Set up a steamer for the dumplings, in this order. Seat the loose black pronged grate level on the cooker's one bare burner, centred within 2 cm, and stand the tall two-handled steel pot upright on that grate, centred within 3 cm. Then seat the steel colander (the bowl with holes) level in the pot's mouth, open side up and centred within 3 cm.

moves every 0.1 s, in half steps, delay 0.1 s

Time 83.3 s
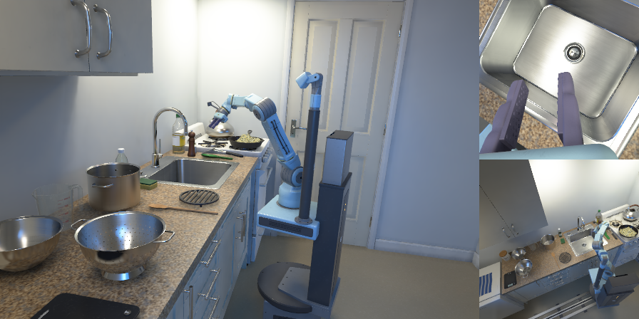C514 R458575716439572467453500588031e532541663

B485569534
B487569533
B490568533
B492568532
B493565531
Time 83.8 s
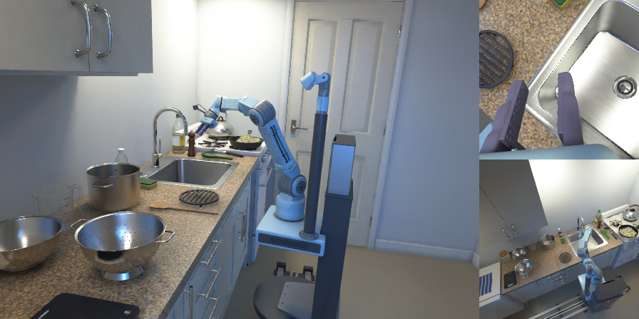C514 R446575660443572460442500582031e526541616

B495562530
B497558528
B498555526
B499551525
B501546523
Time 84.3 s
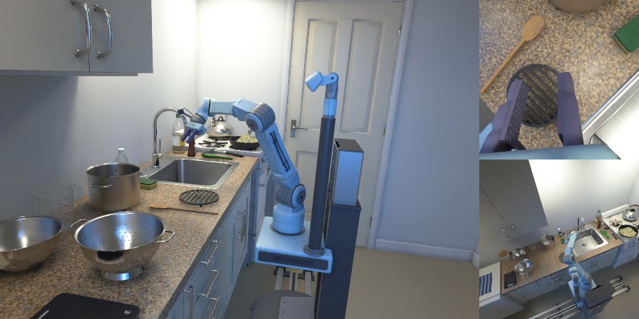C514 R438575611448572454433500574031e522541577

B502541520
B501536517
B501531515
B502526513
B502520510
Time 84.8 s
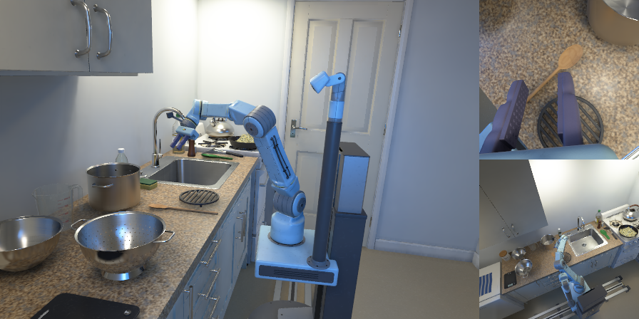C514 R433575579452572450428500569031e519541551

B501514507
B501508504
hold
hold
hold
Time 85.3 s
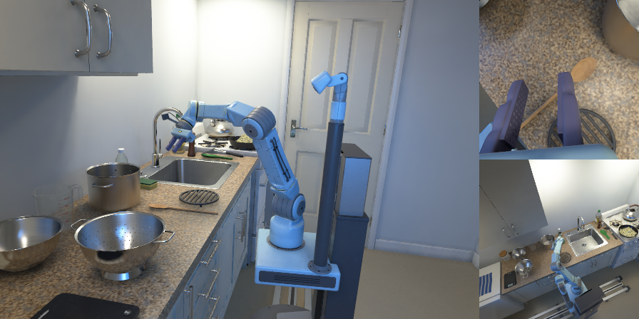C514 R432575569453572449426500568031e519541543

hold
R474510497505500495500
R446520492511500491500
R421532487516498486500
R410536488519498484500
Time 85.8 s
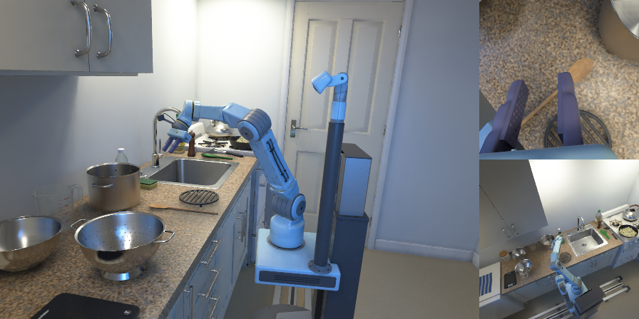C514 R426577568456575452426500568031e513544543

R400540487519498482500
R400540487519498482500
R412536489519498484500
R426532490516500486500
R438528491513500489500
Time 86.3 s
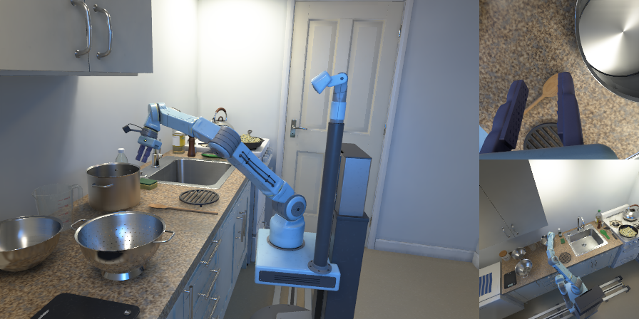C514 R400587565471589466425500566031e486562548

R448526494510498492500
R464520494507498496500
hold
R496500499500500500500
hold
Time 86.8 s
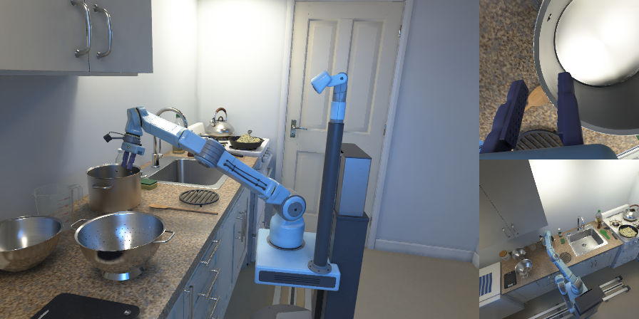C514 R389593564477594474424500566031e474574557

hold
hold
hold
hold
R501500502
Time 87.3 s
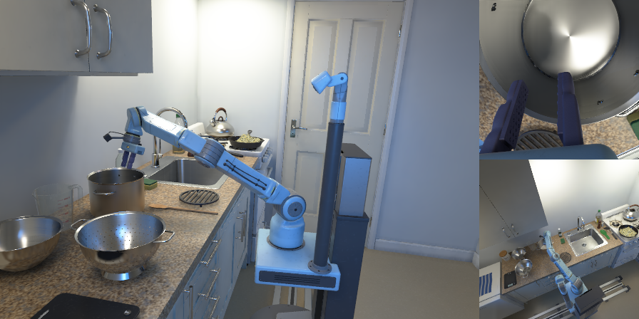C514 R389593564477594474424500566031e474574558

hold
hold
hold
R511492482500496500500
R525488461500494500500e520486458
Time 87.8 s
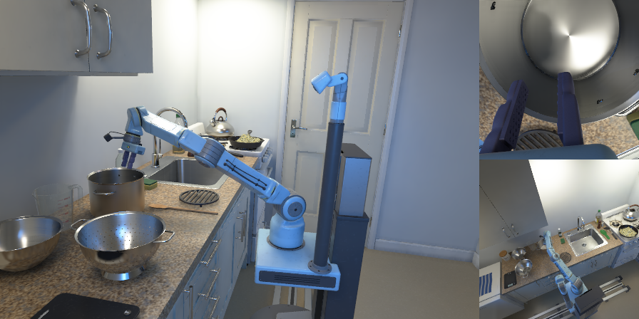C514 R389593564477594474424500566031e474574558

R540494436500492500500
R545506427500490500500
R540508438502492501500
R528506458502496499500
R514502479501498498500
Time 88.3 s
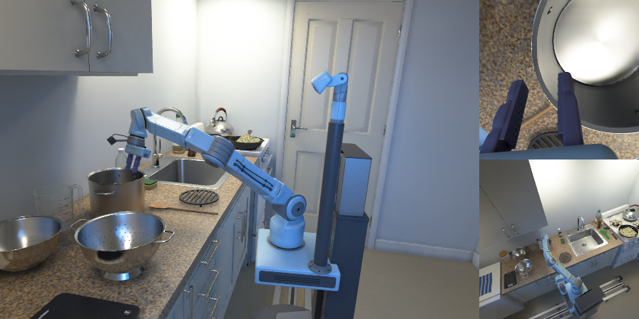C514 R398592549479594472420500560031e484569541

hold
hold
hold
R501522502
R502544507
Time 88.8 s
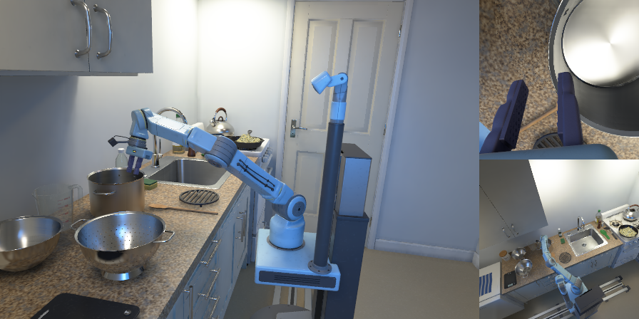C514 R400593546480594472419500559031e485568539

R501556504
R501556502500500500497
R502556499e500520471
R503550497500500500495
R505542495
